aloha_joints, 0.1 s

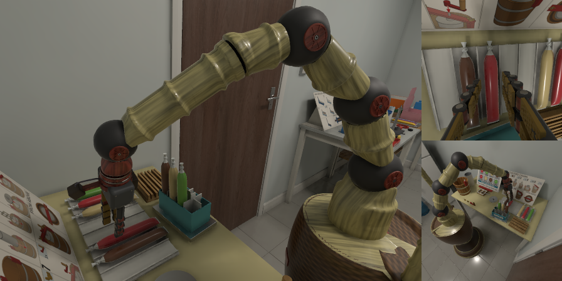R joints -24 31 15 80 -21 48 166, 703 219 91, 22 -20 -96, 74 -60 29, 37. Torso joints 84. Base. Camera 392 662 540, 15 -92 -37, -98 -19 7
[-0.419, 0.545, 0.267, 1.391, -0.369, 0.843, 2.905, 0.28, 0.084, 0.000, 0.000, 0.000]

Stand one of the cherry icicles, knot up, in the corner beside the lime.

[-0.410, 0.569, 0.282, 1.384, -0.378, 0.811, 2.911, 0.28, 0.084, 0.000, 0.000, 0.000]
